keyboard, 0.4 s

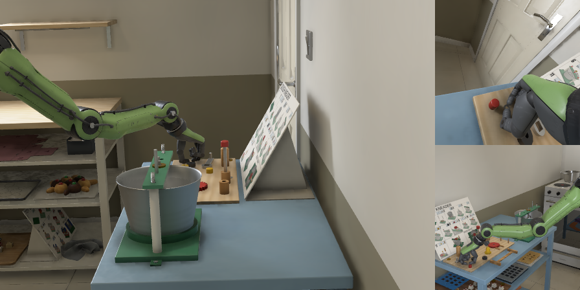R -104 565 2033, 1 100 0, 78 0 63, 3, tips 18 33 107, 19 58 108, 6 44 69, -10 40 61. Base. Camera 571, -1 24 97, 100 3 0

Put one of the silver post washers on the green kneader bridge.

> r10 x3 middle 0 0 -4 ring 0 1 -3
